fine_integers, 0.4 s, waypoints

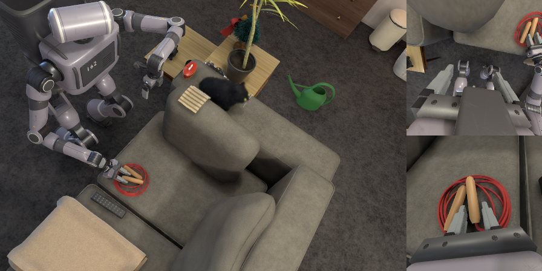R 516 -242 22, 72 28 -64, 35 -94 -2, 36. L 393 93 362, 0 0 -100, 0 -100 0, 94. Camera 910 -734 1754, -11 49 -87, 81 55 21
51594,-24166,2221,-26636,-4722,-12419,3559,39299,9311,36163,31412,9,4,9400

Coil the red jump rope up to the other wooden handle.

48654,-28046,12309,-26636,-4728,-12425,3559,39312,9305,36149,31413,5,2,9400
